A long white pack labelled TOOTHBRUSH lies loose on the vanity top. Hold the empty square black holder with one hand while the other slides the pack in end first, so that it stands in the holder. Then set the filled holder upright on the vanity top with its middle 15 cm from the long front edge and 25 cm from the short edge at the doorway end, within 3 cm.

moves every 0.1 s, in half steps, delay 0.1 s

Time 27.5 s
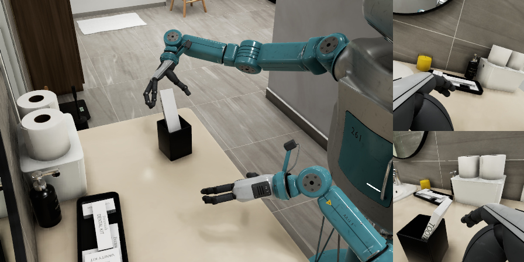C534 R476671552538572441416500446096t515478618i521615620m504616620e543643571 L518673447452552571584504554096t515522617i521385619m504384620e610679380

hold
hold
R500500500
hold
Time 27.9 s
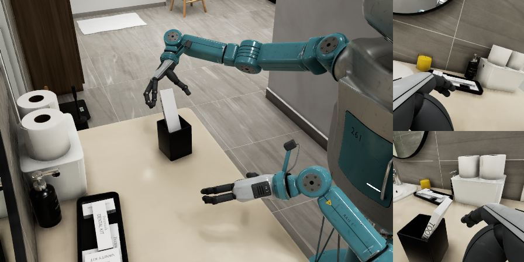C534 R476671552538572442416500446096t515478618i521615620m504616620e543643571 L518673447452552571584504554096t515522617i521385619m504384620e610679380

hold
hold
hold
hold
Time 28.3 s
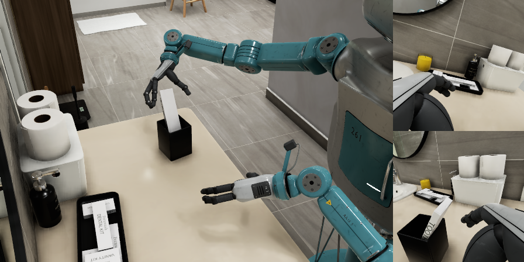C534 R476671552538572442416500446096t515478618i521615620m504616620e543643571 L518673447452552571584504554096t515522617i521385619m504384620e610679380

done
